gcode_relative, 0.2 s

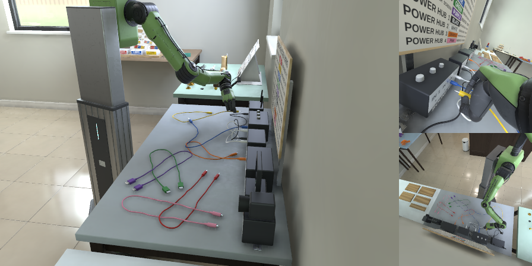R 265 -572 85, -4 -36 -93, -89 -41 20, 1, tips 18 35 106, 19 56 107, 7 45 63, -10 44 56. Base. Camera -1150 -1232 663, 77 48 -41, 53 -85 0

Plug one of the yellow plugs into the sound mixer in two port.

G91 G1 X-18.4 Y-16.8 Z-16.4 A-0.5 B1.0 C-2.1 S0.0
